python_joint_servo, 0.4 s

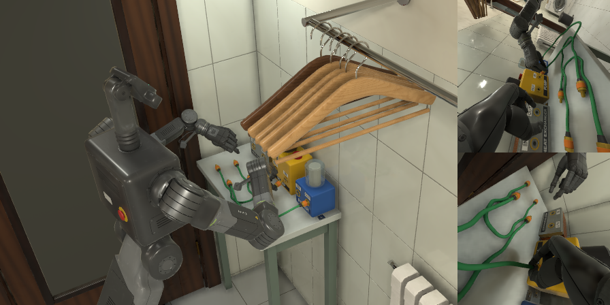R joints 44 9 -63 79 25 -53 -17, 534 59 854, 43 -18 -89, 36 93 -1, 0, tips 10 36 123, 16 53 125, 7 45 63, -10 43 56, -22 42 51. L joints 22 36 -6 76 94 -68 -103, 531 299 907, 55 -24 -80, -7 94 -33, 19, tips 15 -23 124, 15 -70 125, 6 -44 75, -10 -40 66, -22 -39 60. Torso joints 372. Base. Camera -485 -1259 2163, 44 70 -56, 80 -59 -10
right.servo_j([0.776, 0.151, -1.094, 1.371, 0.439, -0.925, -0.290])
right.gripper.move(0.000)
right.move_thumb(0.010, 0.036, 0.123)
right.move_index(0.016, 0.053, 0.125)
right.move_middle(0.007, 0.045, 0.063)
right.move_ring(-0.010, 0.043, 0.056)
right.move_little(-0.022, 0.042, 0.051)
left.servo_j([0.387, 0.634, -0.102, 1.330, 1.638, -1.194, -1.806])
left.gripper.move(0.019)
left.move_thumb(0.015, -0.023, 0.124)
left.move_index(0.015, -0.070, 0.125)
left.move_middle(0.006, -0.044, 0.075)
left.move_ring(-0.010, -0.040, 0.066)
left.move_little(-0.022, -0.039, 0.060)
torso.move(0.372)
base.move(0.000, 0.000, 0.000)

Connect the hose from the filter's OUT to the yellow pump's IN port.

right.servo_j([0.825, 0.049, -1.021, 1.234, 0.463, -1.050, -0.171])
right.move_thumb(0.017, 0.058, 0.115)
right.move_index(0.021, 0.029, 0.114)
right.move_little(-0.021, 0.041, 0.051)
left.move_thumb(0.015, -0.023, 0.125)
left.move_index(0.015, -0.071, 0.125)
left.move_ring(-0.010, -0.040, 0.065)
left.move_little(-0.021, -0.039, 0.060)
